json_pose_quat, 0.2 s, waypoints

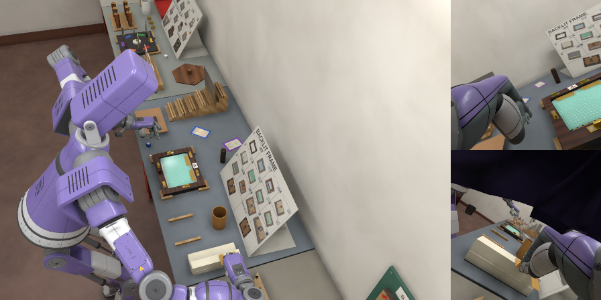R 416 -356 84, 0 53 -85, 1 85 53, 0, tips 15 42 124, 17 53 126, 6 44 72, -10 41 64. L 319 312 87, 44 -15 -89, -90 -8 -43, 0, tips 21 -44 80, 18 -48 125, 6 -43 74, -10 -41 66. Base. Camera 146 -972 1388, 25 63 -73, 95 -32 4
{"right": {"position": [0.416, -0.356, 0.084], "rotation": [0.000, 0.006, 0.961, 0.275], "gripper": 0.000, "thumb": [0.015, 0.042, 0.124], "index": [0.017, 0.053, 0.126], "middle": [0.006, 0.044, 0.072], "ring": [-0.010, 0.041, 0.064]}, "left": {"position": [0.319, 0.312, 0.087], "rotation": [0.099, -0.700, 0.673, -0.218], "gripper": 0.000, "thumb": [0.021, -0.044, 0.080], "index": [0.018, -0.048, 0.125], "middle": [0.006, -0.043, 0.074], "ring": [-0.010, -0.041, 0.066]}, "base": [0.000, 0.000, 0.000]}

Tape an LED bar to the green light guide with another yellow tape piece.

{"right": {"position": [0.416, -0.350, 0.096], "thumb": [0.016, 0.053, 0.120], "index": [0.019, 0.042, 0.122], "middle": [0.006, 0.044, 0.069], "ring": [-0.010, 0.041, 0.061]}, "left": {"position": [0.318, 0.312, 0.087], "rotation": [0.099, -0.700, 0.673, -0.219], "index": [0.017, -0.048, 0.125]}}
